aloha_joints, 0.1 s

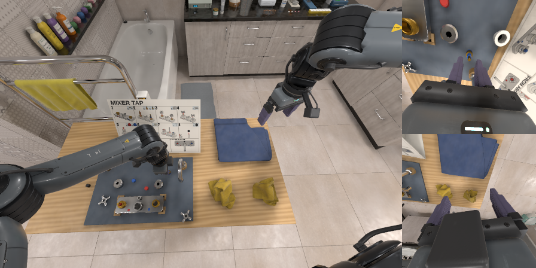R joints -24 131 25 116 -67 30 140, 421 -372 1204, 0 0 -100, 0 -100 0, 94. L joints 90 14 -114 90 -66 0 57, 468 57 941, 0 0 -100, 95 -32 0, 29. Torso joints 759. Base. Camera 221 -23 1634, 45 -17 -87, -35 -94 0
[1.563, 0.239, -1.997, 1.564, -1.144, -0.006, 0.999, 0.30, -0.423, 2.283, 0.434, 2.028, -1.171, 0.522, 2.443, 1.00, 0.759, 0.000, 0.000, 0.000]

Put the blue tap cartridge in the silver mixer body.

[1.558, 0.238, -2.000, 1.559, -1.140, -0.009, 0.996, 0.30, -0.423, 2.283, 0.434, 2.028, -1.171, 0.522, 2.443, 1.00, 0.759, 0.000, 0.000, 0.000]
